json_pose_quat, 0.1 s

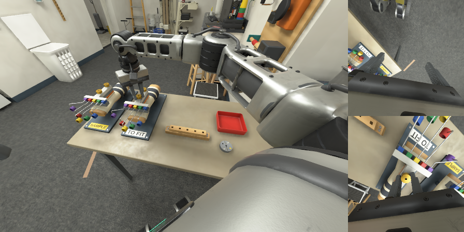R 555 -118 956, 0 0 -100, -6 100 0, 24. L 334 227 1095, 0 0 -100, 0 100 0, 110. Base. Head -31 47. Camera 108 -41 1279, 59 -35 -73, -51 -86 0
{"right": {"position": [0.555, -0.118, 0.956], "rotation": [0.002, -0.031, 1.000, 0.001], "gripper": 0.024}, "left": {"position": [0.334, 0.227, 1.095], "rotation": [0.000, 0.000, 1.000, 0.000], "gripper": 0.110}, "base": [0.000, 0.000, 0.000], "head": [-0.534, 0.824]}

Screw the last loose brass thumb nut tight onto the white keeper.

{"right": {"rotation": [0.002, 0.034, 0.999, 0.000], "gripper": 0.010}}
